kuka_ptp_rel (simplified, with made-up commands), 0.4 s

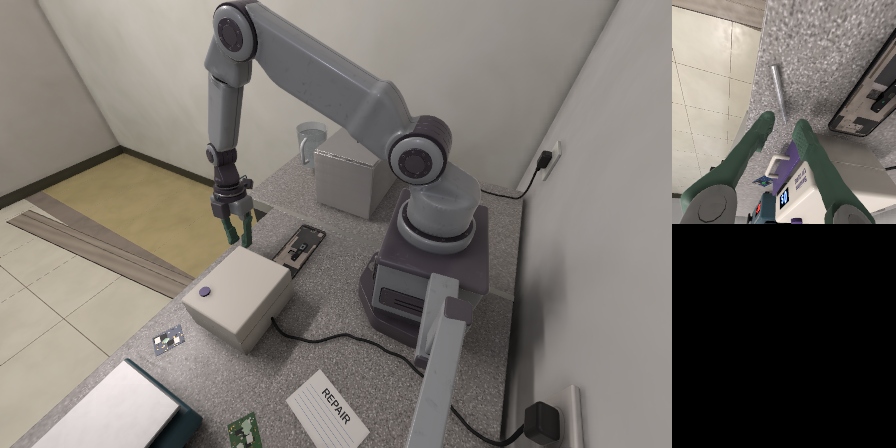R joints 2 60 98 23 27 -108, 423 27 50, -5 18 -98, -99 7 7, 24. Camera 30 383 551, 26 -68 -69, -93 -36 0

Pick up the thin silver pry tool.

PTP_REL {A1 -0.28, A2 -0.75, A3 0.52, A4 -4.69, A5 -1.55, A6 31.66}
